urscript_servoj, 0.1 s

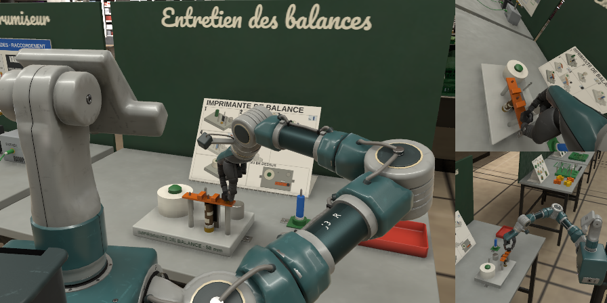R joints 119 49 -107 101 93 -57 27, 583 -119 148, 1 1 -100, 89 46 1, 16, tips 17 26 124, 15 68 126, 7 45 63, -9 41 57, -22 42 51. Torso joints 561. Base. Camera -319 -221 572, 94 11 -33, 11 -99 0
servoj([2.0709, 0.8608, -1.8705, 1.7711, 1.6205, -0.9914, 0.4707])
rq_move(213)
set_thumb([0.017, 0.026, 0.124])
set_index([0.015, 0.068, 0.126])
set_middle([0.007, 0.045, 0.063])
set_ring([-0.009, 0.041, 0.057])
set_little([-0.022, 0.042, 0.051])
set_torso([0.561])
set_base([0.000, 0.000, 0.0000])

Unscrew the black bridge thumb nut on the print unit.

servoj([2.1552, 0.7822, -1.9562, 1.8291, 1.4378, -1.1145, 0.9960])
rq_move(207)
set_thumb([0.016, 0.024, 0.124])
set_index([0.015, 0.070, 0.126])
set_ring([-0.009, 0.040, 0.058])
set_little([-0.021, 0.042, 0.051])
set_torso([0.560])
